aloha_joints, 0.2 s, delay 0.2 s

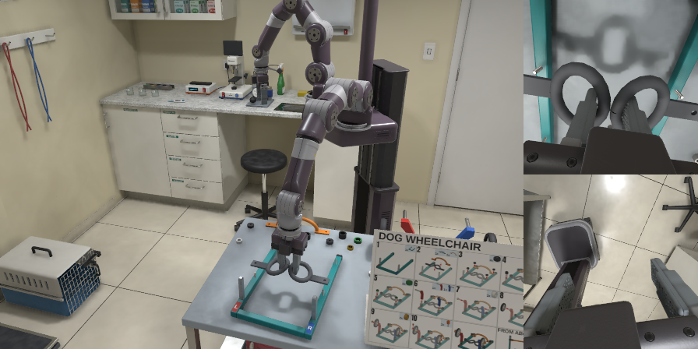R joints 42 4 26 117 0 33 -42, 279 -386 335, 0 0 -100, 0 -100 0, 94. L joints 48 74 13 56 1 38 7, 396 564 91, 0 -2 -100, 83 -56 1, 33. Torso joints 916. Base. Camera 656 1536 898, -17 -88 -44, -98 20 -2
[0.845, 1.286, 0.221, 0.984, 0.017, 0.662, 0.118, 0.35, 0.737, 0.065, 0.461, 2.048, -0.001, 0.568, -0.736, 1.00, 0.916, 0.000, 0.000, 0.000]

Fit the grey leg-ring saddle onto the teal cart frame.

[0.843, 1.362, 0.212, 0.926, 0.013, 0.644, 0.123, 0.00, 0.738, 0.064, 0.461, 2.050, -0.001, 0.568, -0.738, 1.00, 0.916, 0.000, 0.000, 0.000]
